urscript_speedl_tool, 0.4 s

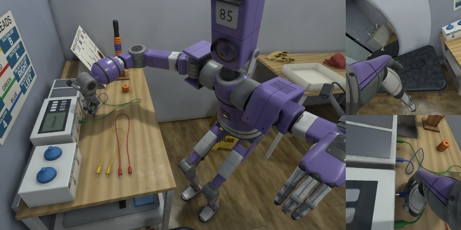R -398 711 802, -27 87 -40, 18 46 87, 0, tips 9 39 104, 19 60 106, 6 45 63, -10 43 56. L 281 352 218, 0 100 0, 78 0 62, 96, tips 15 12 123, 21 -106 124, 4 -106 125, -13 -107 122. Base. Camera 1517, 5 64 76, 100 -8 0

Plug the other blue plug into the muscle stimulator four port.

speedl(in_tool([0.013, -0.005, 0.006, 0.00, 0.00, 0.00]), a=5) # right
rq_move(255) # right
set_thumb([0.000, 0.000, 0.000]) # right
set_index([0.000, 0.000, 0.000]) # right
set_middle([0.000, 0.000, 0.000]) # right
set_ring([0.000, 0.000, 0.000]) # right
speedl(in_tool([0.000, 0.000, 0.000, 0.00, 0.00, 0.00]), a=5) # left
rq_move(0) # left
set_thumb([0.000, 0.000, 0.000]) # left
set_index([0.000, 0.000, 0.000]) # left
set_middle([0.000, 0.000, 0.000]) # left
set_ring([0.000, 0.000, 0.000]) # left
set_base([0.000, 0.000, 0.000])
